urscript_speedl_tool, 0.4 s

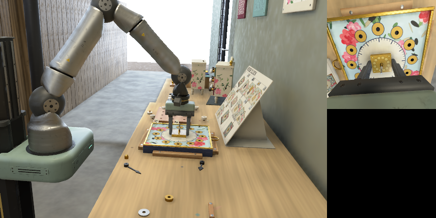R 72 408 1101, 0 100 1, -100 0 10, 55. Base. Camera 453, 1 28 96, 100 -3 0

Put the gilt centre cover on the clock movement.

speedl(in_tool([0.000, 0.001, 0.001, -0.01, 0.00, 0.00]), a=5)
rq_move(101)
set_base([0.000, 0.000, 0.000])
